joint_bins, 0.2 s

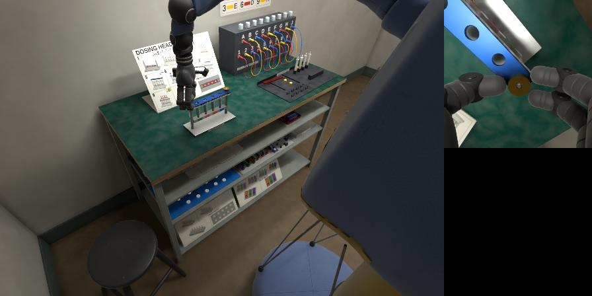R joints 112 8 -117 98 -63 18 50, 730 94 940, 0 -1 -100, -64 77 0, 26, tips 0 -25 158, 15 23 160, -15 23 160. Torso joints 668. Base. Camera 26 554 1474, 54 -49 -68, -67 -74 -1

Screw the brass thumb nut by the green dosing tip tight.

134 125 119 129 139 132 55 44 128 128 128 128 128 128 128 128 128 130 128 128 128
